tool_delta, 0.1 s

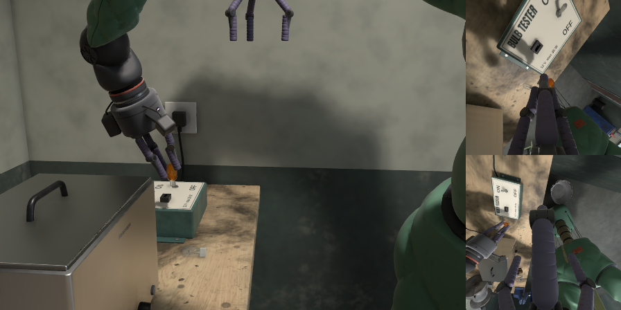R 46 -6 886, 0 100 0, 77 0 64, 102. L -123 221 782, 33 91 27, 39 -39 84, 21. Camera 1269, 0 25 97, 100 0 0

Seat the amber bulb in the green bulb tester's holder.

R500500500500500500500 L525520512495525505492
